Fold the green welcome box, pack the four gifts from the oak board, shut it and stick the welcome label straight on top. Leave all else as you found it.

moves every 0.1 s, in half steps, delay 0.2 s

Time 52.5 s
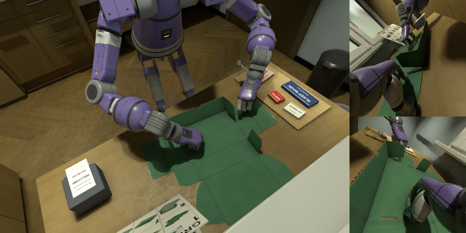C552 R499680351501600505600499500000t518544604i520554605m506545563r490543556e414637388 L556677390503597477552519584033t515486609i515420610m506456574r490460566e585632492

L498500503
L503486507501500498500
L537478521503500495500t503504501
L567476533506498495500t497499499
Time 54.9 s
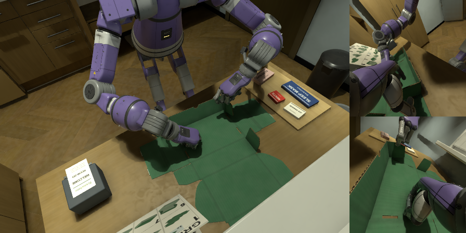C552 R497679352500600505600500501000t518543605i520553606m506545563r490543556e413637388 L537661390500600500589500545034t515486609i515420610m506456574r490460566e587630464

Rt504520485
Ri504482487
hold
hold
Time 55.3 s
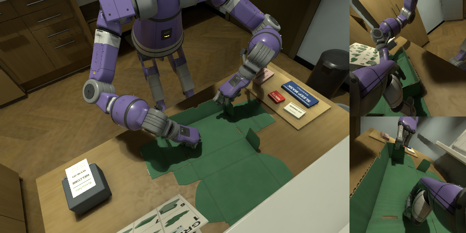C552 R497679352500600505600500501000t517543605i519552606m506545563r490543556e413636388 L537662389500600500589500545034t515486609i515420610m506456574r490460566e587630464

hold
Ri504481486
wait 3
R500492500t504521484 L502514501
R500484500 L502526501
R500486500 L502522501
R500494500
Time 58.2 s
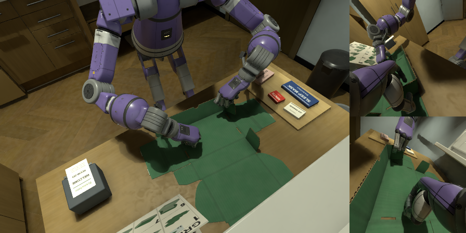C552 R498676352500600505600500501000t518543606i519552607m506545563r490543556e413636387 L538665390500600500589500545018t517477606i517432608m506456574r490460566e587631465

Lt501496500i501505500
Lt500496500i500505500
Lt500497500i500505500
Lt500496500i500505500
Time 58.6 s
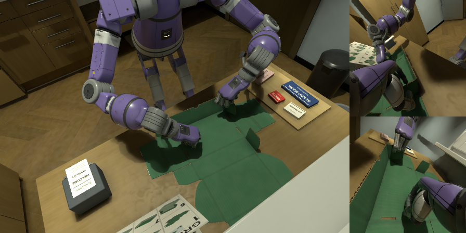C552 R497676352500600505600500501000t518543606i519552607m506545563r490543556e413636387 L538665390500600500589500545011t518473606i518438608m506456574r490460566e587631465

Lt500496500i501505500
Lt500496500i501505500
Lt500496500i500505500
Lt500496500i500505500
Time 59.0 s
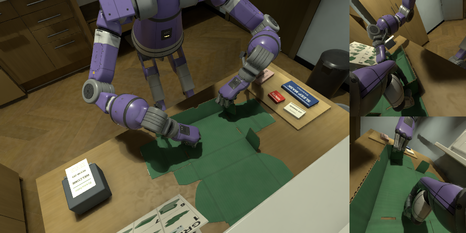C552 R497676352500600505600500501000t518543606i519552607m506545563r490543556e413636387 L538665390500600500589500545003t517468606i519444608m506456574r490460566e587631465

Lt500496500i500503500
Lt500496500
Lt501497498i501504497
Lt502489493i503512492m500500497r500499498
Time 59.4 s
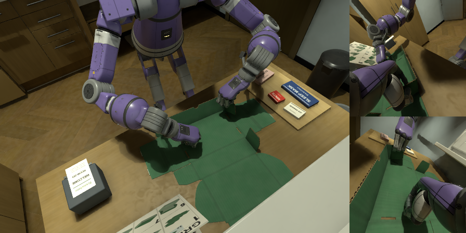C552 R497676352500600505600500501000t518543606i519552607m506545563r490543556e413636387 L538665390500600500589500545000t517464607i519448608m506456574r490460566e587631465

Lt503482487i505518485r500500497
L498500503t503480486i505519485m500500497
L494500505t503478485i505520484m500500497r500500497
L487500508500498500500m500500497r500500497
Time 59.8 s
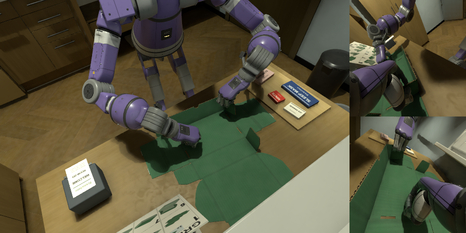C552 R497676352500600505600500501000t518543606i519552607m506545563r490543556e413636387 L537666390500600500589500545000t518463606i519449607m506456572r490460563e587631465

L478500511502496501500m500500497
L470500515502496501500m500500497r500499497
L466500517500496500500
L463500521500494500500m500500497r500499497
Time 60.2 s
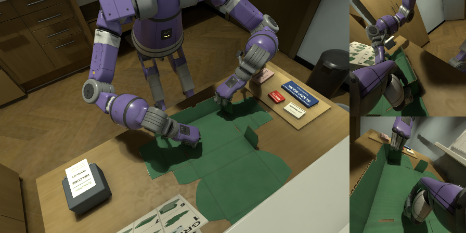C552 R498676352500600505600500501000t518543606i519552607m506545563r490543556e413636387 L534665392500600500588500547000t518464607i519450608m506455570r490460561e586632466

L465500519500494500500
L466500517
L474500513499496502500m500500497r500499498
L481500509
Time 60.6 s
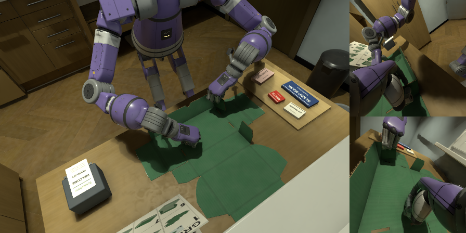C552 R497676352500600505600500501000t518543606i519552607m506545563r490543556e413636387 L527665396500600500587500550000t518464607i519450608m506454567r490459557e585634467

L488500506500498500500
Lm500501498r500499500
L499500502
hold
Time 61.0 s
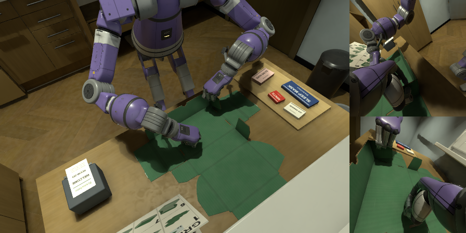C552 R497676352500600505600500501000t518543606i519552607m506545563r490543556e413636387 L523665398500600500586500552000t518463607i519450608m506454564r490458556e584635468

hold
L493500500
L485500497
L482500495
L485500494
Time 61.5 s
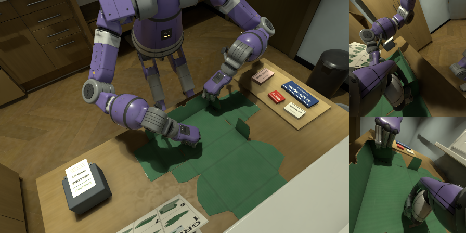C552 R498676352500600505600500501000t518543606i519552607m506545563r490543556e413636387 L523665398500600500586500552000t518463607i519450608m506455563r490457556e584635468

L490500498
hold
hold
hold
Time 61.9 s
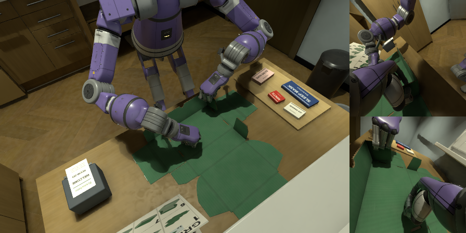C552 R497676352500600505600500501000t518543606i519552607m506545563r490543556e413636387 L519665397500600500586500552000t518463607i519450608m506455563r490457556e582637465

Lt501488493i502511492
Lt500499500i500501500
Lt500501500i500499500
Lt500502500i499498501
Lt500503499i499498500
Lt500503499i499497500
Lt500508500i499489499m500502503r500501504
Lt499512500i498485499m500502505r500501505
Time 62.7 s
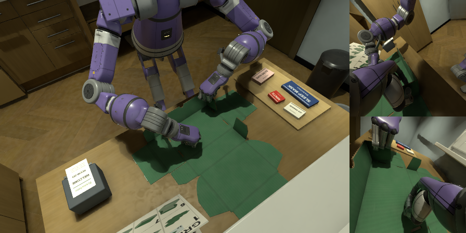C552 R497676352500600505600500501000t518543606i519552607m506545563r490543556e413636387 L519665397500600500586500552000t518465607i519448609m506455563r490457556e582637465

Lt499514502i498482499m500501507r500501505
Lt498513505i498482500m500500506r500501505
Lt497512507i498487503m500499506r500501505
Lt498506503r500501504
